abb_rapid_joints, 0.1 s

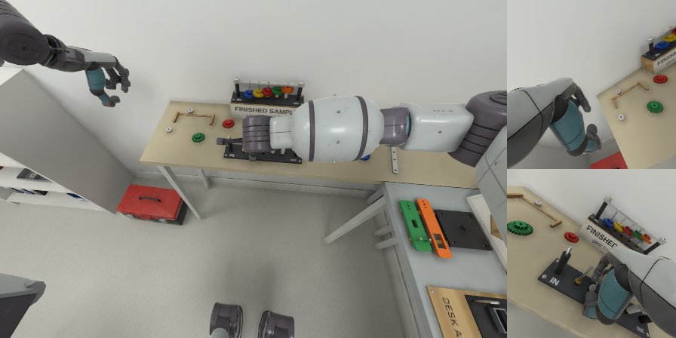R joints 105 26 -103 115 33 -81 97, 641 74 15, 2 0 -100, 100 6 2, 12, tips 25 35 133, 27 80 135, 9 55 82. L joints 83 88 -57 118 66 -59 39, 639 490 206, 1 1 -100, -100 -5 -1, 18, tips 24 -31 133, 26 -85 136, 9 -54 93. Torso joints 436. Base. Camera 205 11 576, 53 8 -84, 15 -99 0
T_ROB_R: MoveAbsJ [104.7,25.5,-102.8,115.0,32.6,-80.7,96.7], vmax, fine, tool0;
T_ROB_R: g_MoveTo 12.0;
T_ROB_R: Set_thumb [25.4,35.0,133.3];
T_ROB_R: Set_index [27.4,79.9,135.1];
T_ROB_R: Set_middle [8.7,54.8,82.1];
T_ROB_L: MoveAbsJ [83.5,88.5,-56.9,118.2,66.1,-59.1,38.8], vmax, fine, tool0;
T_ROB_L: g_MoveTo 17.7;
T_ROB_L: Set_thumb [24.3,-31.4,133.0];
T_ROB_L: Set_index [25.7,-84.7,135.6];
T_ROB_L: Set_middle [8.7,-54.2,92.7];
Set_torso [436.3];
Set_base [0.0,0.0,0.0];

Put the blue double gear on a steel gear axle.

T_ROB_R: g_MoveTo 18.8;
T_ROB_R: Set_thumb [24.4,32.0,133.3];
T_ROB_R: Set_index [25.5,85.7,134.4];
T_ROB_R: Set_middle [8.7,54.8,90.1];
T_ROB_L: g_MoveTo 17.8;
T_ROB_L: Set_thumb [24.1,-32.0,132.2];
T_ROB_L: Set_index [25.7,-84.8,135.6];
T_ROB_L: Set_middle [8.1,-54.1,92.6];
Set_base [0.1,-0.1,0.0];
